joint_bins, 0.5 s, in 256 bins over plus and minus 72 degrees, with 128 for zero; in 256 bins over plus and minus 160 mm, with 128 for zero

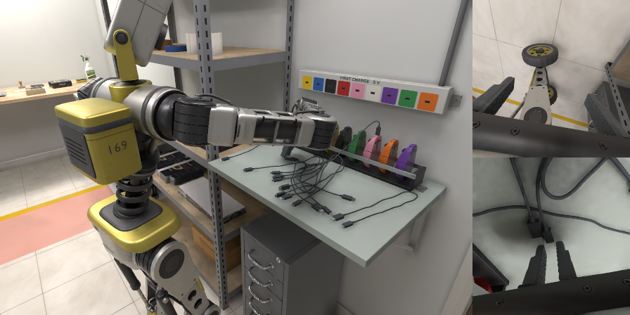R joints 76 38 -82 74 -83 73 128, 542 -163 947, 3 36 -93, -100 10 1, 17. L joints 23 41 -109 46 -43 27 -133, 145 336 523, -23 -31 -92, 96 -24 -16, 110. Torso joints 467. Base. Camera -333 -665 1408, 68 59 -43, 64 -77 -3

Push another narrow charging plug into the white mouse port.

126 130 127 132 127 125 130 39 128 128 128 128 128 128 128 255 128 128 128 128
